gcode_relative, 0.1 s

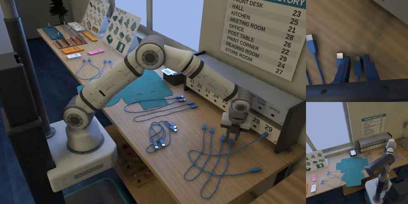R 590 -358 28, 19 16 -97, 62 -78 -1, 25. Base. Camera -147 -878 745, 45 71 -55, 84 -54 0

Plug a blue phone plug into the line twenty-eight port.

G91 G1 X-3.2 Y-2.5 Z-2.9 A0.0 B0.0 C-0.3 S24.7
